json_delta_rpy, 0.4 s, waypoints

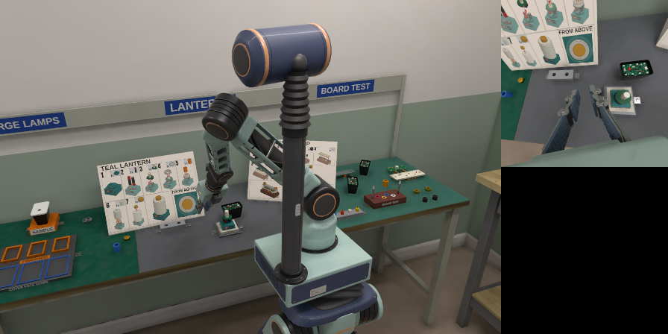R 468 218 132, 58 10 -81, 17 -99 0, 23. Base. Camera -799 541 907, 84 -35 -42, -39 -92 -2

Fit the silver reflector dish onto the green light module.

{"arm": {"position": {"x": 0.0, "y": 0.4, "z": -0.1}, "rotation": {"roll": -0.1, "pitch": 0.0, "yaw": 0.0}}, "base": {"forward": 0.0, "left": 61.8, "turn_left": 0.1}}
